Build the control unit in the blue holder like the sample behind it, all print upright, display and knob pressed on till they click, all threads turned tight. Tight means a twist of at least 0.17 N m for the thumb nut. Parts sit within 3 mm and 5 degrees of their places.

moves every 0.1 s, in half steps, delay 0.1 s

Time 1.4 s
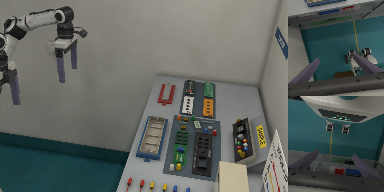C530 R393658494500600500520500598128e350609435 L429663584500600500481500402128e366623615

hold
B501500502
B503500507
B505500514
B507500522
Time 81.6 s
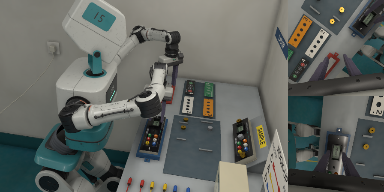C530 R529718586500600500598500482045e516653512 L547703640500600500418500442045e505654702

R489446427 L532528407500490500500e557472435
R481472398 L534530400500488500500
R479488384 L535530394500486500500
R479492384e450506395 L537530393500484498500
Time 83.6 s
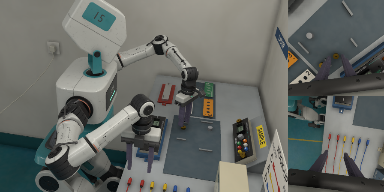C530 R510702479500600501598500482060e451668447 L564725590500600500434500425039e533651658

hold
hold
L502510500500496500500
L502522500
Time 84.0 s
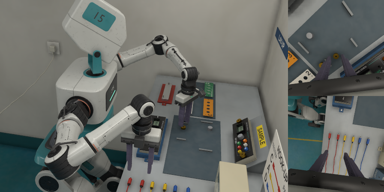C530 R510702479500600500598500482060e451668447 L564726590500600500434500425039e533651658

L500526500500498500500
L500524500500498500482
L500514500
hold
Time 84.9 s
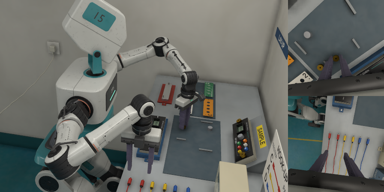C530 R510702479500600500598500482060e451668447 L564729590500600500436500423024e534653658

L475432464e489462474
L454454439e493466452
L440482417e499478437
L434496408e499486429
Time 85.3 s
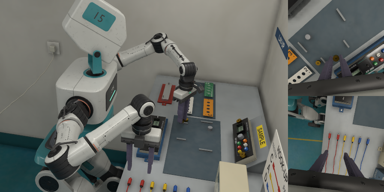C530 R510702479500600500598500482060e451668447 L558717582500600500436500423024e532646652

L434500408e497490427
L435500410e494492424
L435500410e489494421
L434500408e483496418
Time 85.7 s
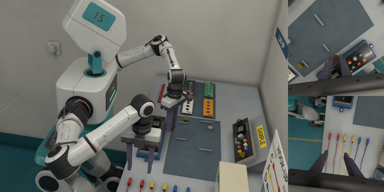C530 R510702479500600500598500482060e451667447 L544716562500600501436501423024e531644635

L435500410e479498417
L440500417e476500423
L448500430e476504433
L464502450e481504455
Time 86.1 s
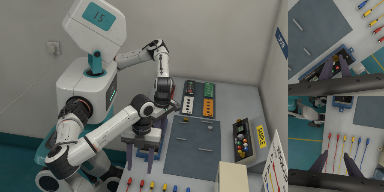C530 R510702479500600500598500482060e451667447 L529716543500600501436501423024e527643617

L480504469
L492502487
hold
hold
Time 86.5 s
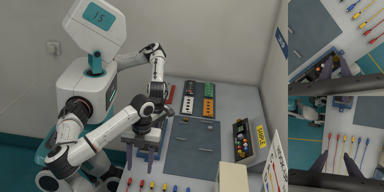C530 R510702479500600500598500482060e451668447 L524717535500600500436500423024e524644610

hold
L500500500
L493502505
L483506515
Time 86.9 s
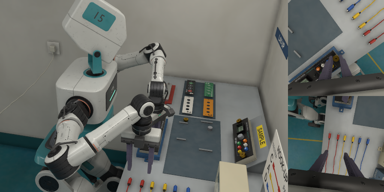C530 R510702479500600500598500482060e451668447 L524717535500600500436500423024e524644610

L483510517
L489512508
L498512500
L500512500
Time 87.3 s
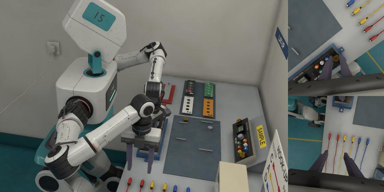C530 R510702479500600500598500482060e451668447 L521719537500600500436500423024e525643612

L500512500
L500512500
L500510500
hold
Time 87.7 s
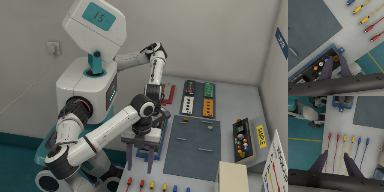C530 R510702479500600500598500482060e451668447 L521722538500600500436500423024e525645612

hold
L500502500500500500510
L500502500500500500505
hold
hold
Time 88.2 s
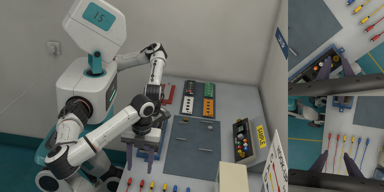C530 R510702479500600500598500482060e451668447 L521722537500600500436500423034e525645612

hold
hold
L500490500
L500472500
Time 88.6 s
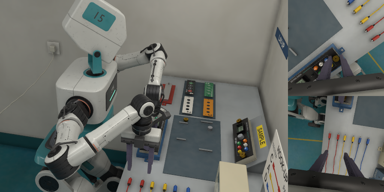C530 R510702479500600500598500482060e451668447 L521722538500600500436500423029e525645612

L514464520500492500500
L538470554500476500500e508476555
L556484581500460500510e515476581
L564494594500450500500e517482590
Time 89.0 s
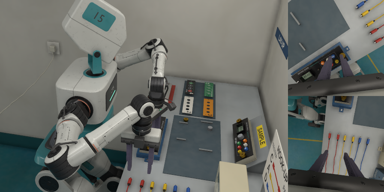C530 R510702479500600500598500482060e451668447 L526715545500600500446500416029e526641618

L567498598500444502500e513488591
L567500599500438502500e506492588
L567500598502436500500e499492584
L564500596502434500500e494494576
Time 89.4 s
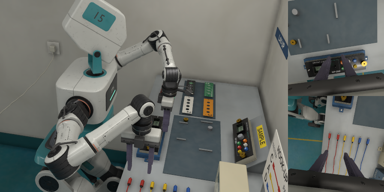C530 R510702479500600500598500482060e451668447 L541715567500600499488499401039e529638639

L564500596502434500500e491496573
L567500598502434500500e490500569
L567500598502436500500e489502563
L567500598502440500500e486504557
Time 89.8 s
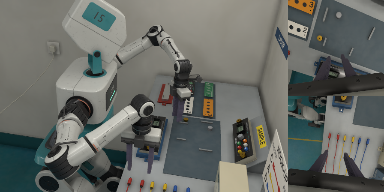C530 R510702479500600500598500482060e451668447 L556715588500600500538500407039e527638655

L561512588502446500500e491510549
L550538572502454500500e499518537
L533552549502466500500e504520522
L514544522500480500500e504514509
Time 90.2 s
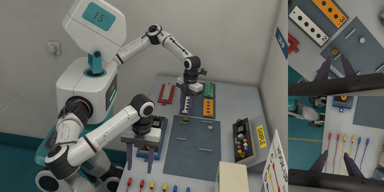C530 R510702479500600500598500482060e451668447 L568720606499600500570501429039e526640666

L503528504500490498500e504508501
L500512500
hold
hold
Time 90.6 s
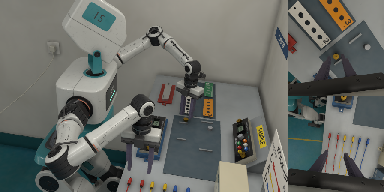C530 R510702479500600500598500482060e451668447 L569726608500600500575500434039e526643668

hold
L500510500500518500500
L500520500500534500500
L500524500500528500500
L500524500500514500482
